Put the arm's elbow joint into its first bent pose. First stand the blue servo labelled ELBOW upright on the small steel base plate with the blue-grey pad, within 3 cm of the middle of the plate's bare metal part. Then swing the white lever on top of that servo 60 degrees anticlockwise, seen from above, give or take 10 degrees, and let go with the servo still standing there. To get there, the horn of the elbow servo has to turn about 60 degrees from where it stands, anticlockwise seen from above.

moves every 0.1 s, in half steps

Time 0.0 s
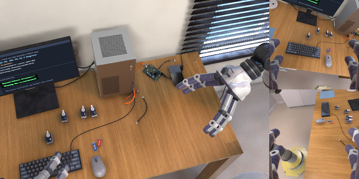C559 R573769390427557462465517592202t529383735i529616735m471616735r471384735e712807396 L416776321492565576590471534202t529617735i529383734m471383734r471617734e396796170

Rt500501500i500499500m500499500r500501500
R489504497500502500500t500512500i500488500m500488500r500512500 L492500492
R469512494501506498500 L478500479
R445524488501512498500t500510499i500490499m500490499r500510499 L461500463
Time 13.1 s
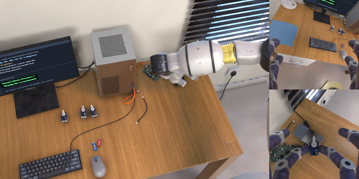C559 R572835480541581543573499432146t529414735i529585735m471524733r471475733e649730430 L379775285492565576590471534202t529617735i529383735m471383735r471617735e405786125

R524504543504504501500
R510500522
hold
hold
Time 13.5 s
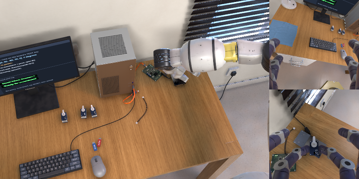C559 R576836486542580543572500430146t529414735i529585735m471524733r471475733e651731430 L379775285492565576590471534202t529617735i529383735m471383735r471617735e405786125

R499500498502500499500
R500502500
R505518503
R507534504
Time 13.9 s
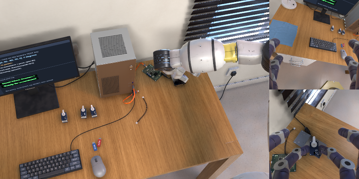C559 R576837486542580543572500430146t529414735i529585735m471524733r471475733e651732430 L379775285492565576590471534202t529617735i529383735m471383735r471617735e405785125

R512546505e499514502
R507546504
R502536501
R500524500
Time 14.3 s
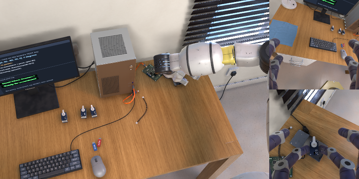C559 R578846487542580543572500430146t529414735i529585735m471524733r471475733e650735431 L379775285492565576590471534202t529617735i529383735m471383734r471617735e405785125

R500516500
R500510500
R500506500
hold
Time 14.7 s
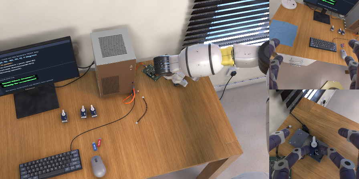C559 R578848487542580543572500430146t529414735i529585735m471524733r471475733e649736431 L379775285492565576590471534202t529617735i529383735m471383735r471617735e405785125

hold
Rm500506499r500493499
Rr500494499
Rm500506498r500494498
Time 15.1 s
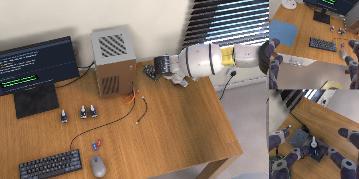C559 R578848487542580543572500430146t529414735i529585735m471528732r471471732e650736431 L379775285492565576590471534202t529617735i529383735m471383735r471617735e405785125

Rm500509500r500490501
Rm500511502r500491502
Rm500508503r500494503
hold
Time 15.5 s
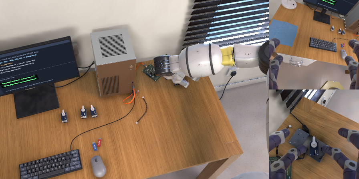C559 R578848487542580543572500430146t529414735i529585735m471539733r471462733e650736431 L379775285492565576590471534202t529617735i529383735m471383735r471617735e405785125

Rm500500501
Rm500499501
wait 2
R502498499499494502500
R502496501500486506500
